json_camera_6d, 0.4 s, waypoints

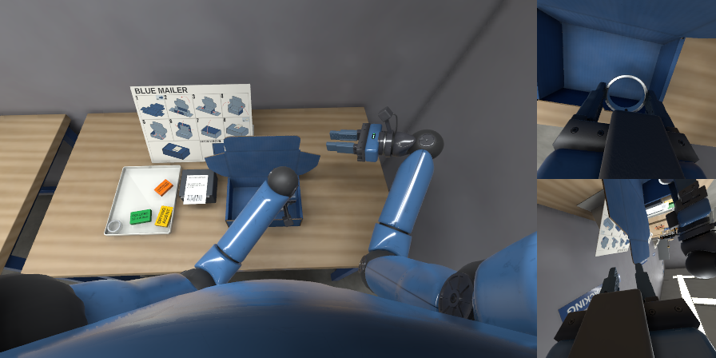R 182 -108 708, -88 -12 46, -34 82 -45, 32. L 32 71 832, -2 29 96, 100 -2 2, 71. Base. Head -2 61. Camera 876, 0 -48 -88
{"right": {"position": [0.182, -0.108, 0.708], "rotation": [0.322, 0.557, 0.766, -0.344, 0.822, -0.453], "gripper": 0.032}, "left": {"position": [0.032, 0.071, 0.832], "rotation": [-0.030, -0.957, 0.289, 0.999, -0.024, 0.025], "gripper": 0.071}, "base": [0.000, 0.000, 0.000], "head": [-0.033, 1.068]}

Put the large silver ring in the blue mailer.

{"right": {"position": [0.182, -0.108, 0.708], "rotation": [0.322, 0.557, 0.766, -0.344, 0.822, -0.453], "gripper": 0.032}, "left": {"position": [0.044, 0.103, 0.895], "rotation": [-0.028, -0.957, 0.288, 1.000, -0.025, 0.014], "gripper": 0.059}, "base": [0.000, 0.000, 0.000], "head": [-0.034, 1.068]}
